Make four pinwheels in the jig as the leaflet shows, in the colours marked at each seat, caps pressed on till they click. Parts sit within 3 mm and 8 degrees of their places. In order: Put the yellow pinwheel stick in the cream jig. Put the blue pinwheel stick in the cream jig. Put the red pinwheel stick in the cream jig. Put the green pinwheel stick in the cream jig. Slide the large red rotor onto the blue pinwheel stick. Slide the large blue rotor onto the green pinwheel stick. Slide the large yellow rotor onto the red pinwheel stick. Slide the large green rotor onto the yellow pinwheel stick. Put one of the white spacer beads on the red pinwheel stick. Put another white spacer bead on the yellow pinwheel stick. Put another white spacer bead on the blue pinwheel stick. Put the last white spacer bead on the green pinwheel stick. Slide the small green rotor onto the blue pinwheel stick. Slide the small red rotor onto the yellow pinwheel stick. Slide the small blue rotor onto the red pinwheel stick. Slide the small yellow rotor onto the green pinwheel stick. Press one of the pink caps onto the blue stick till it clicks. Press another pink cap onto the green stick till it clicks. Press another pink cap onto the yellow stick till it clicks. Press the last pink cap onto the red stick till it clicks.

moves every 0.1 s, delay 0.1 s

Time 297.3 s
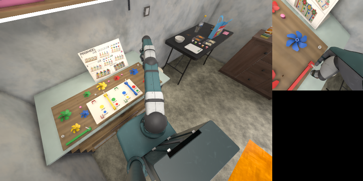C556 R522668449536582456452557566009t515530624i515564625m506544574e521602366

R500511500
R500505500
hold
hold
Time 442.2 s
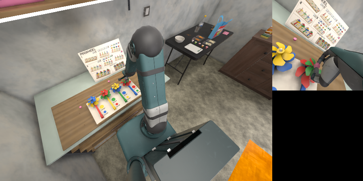C556 R474667391500600500463500593006t518531606i519561607m506545563e506542320

R501499500
R501493500t500499500m500500502
R503486500500501500500i499501500m500499505
R512484500500503500500m500500506
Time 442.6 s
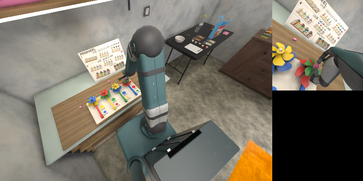C556 R474666391500600500463500593011t518528606i518564607m506544564e507541319

R524488500500506500500i499501500m500500506
R538499501500509500500m500500506
R549509501500511500500
R555516501500513500500m500500502
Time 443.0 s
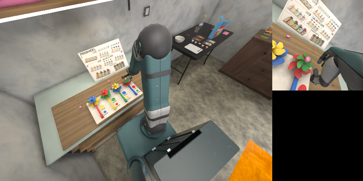C556 R486663391500600500473500596011t518528606i517565607m506544572e511539315

R557517501500514500500m500500501
R557518502500514499500m500500501
R558518501500514499500
R559518501500514499500
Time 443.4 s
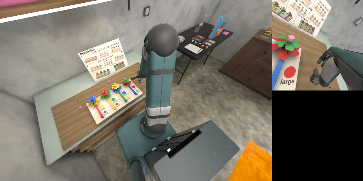C556 R508670392499600500492500600011t517528606i517565608m506544574e517540319

R559518501500514499500
R558519501500514499500
R558519501500514499500
R556520501500513499500
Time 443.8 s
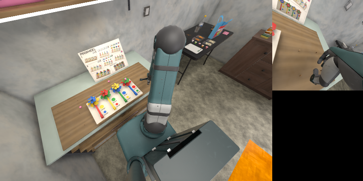C556 R530677392499600500512501599011t517528606i517565608m506544574e525544326

R552519500500512499500
R541515500501509499500
R528510499501506499500
R515505499500503499500
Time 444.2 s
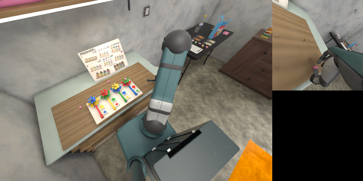C556 R548684393500600500527500596011t517528606i517565608m506544574e534549332

hold
hold
hold
hold
hold
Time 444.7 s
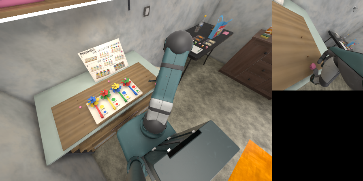C556 R551685392500600500529500596011t517528606i517565608m506544574e537550333

hold
R499501501500500500500
R497503501
R495506501500499500500
R495509501
R497508501500499500500
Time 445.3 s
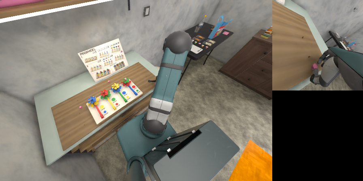C556 R549687393500600500528500596011t517528606i517565608m506544574e536551334

R498505501t500505500i500495500
hold
R500501500
R500501500t500500501i500499500
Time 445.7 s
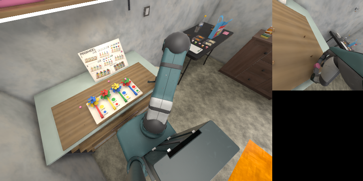C556 R549689393500600500527500596006t517532606i518562608m506544574e537553336

Rt500499499i500498499m500500499
Rt500500499m500500497
R500499500t501502499i501496499
R500494500i500497499m500500497
R500489500m500500497
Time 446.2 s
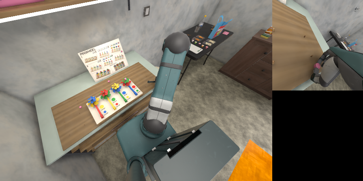C556 R549689393500600500527500596006t518531606i518561607m506544572e537553336

R500486500t500503499i500497499m500500497
R500486500m500500497
R500492500m500500497
R500497500
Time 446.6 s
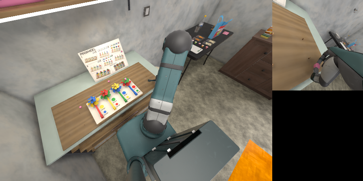C556 R549684393500600500527500596005t518532606i518561608m506544568e535549332

hold
hold
R493497499500498500500
R484494497500496500500
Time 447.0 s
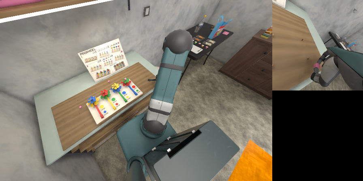C556 R548683393500600500527500596005t518532606i518561608m506544566e535549332

R469490494500493500500
R457486491500490500500
R449484490500488500500
R446483490500486500500
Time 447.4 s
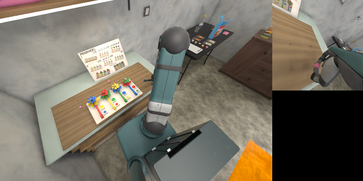C556 R535678390500600500516500599005t518532606i518561608m506544566e530545328

R443484490500486500500
R442485490500485501500
R441486490500485501500
R441487489499485501500
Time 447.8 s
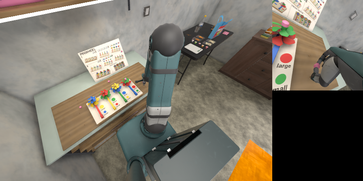C556 R513672386501600500495500600005t518532606i518561608m506544566e521540320

R441489489499484501500
R440490489500484501500
R439491488500484501500
R439492488500484501500
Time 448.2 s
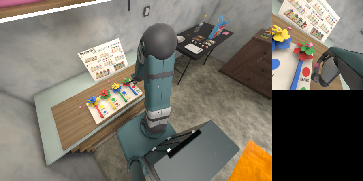C556 R490667381501600500473500596005t518532606i518561608m506544566e514538314

R439494488500485501500
R439495488500485501500
R441496488499486501500
R445496489499487501500
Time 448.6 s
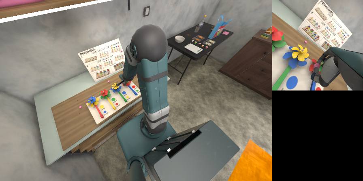C556 R467665377501600500452500588005t518532606i518561608m506544566e507538311

R458497491500491501500
R472499493500494501500
R485500496
R493500498
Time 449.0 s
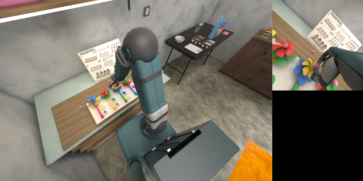C556 R453664374501600500443500582005t518532606i518561608m506544566e501539311

hold
hold
hold
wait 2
R500502500t499504498i501495498
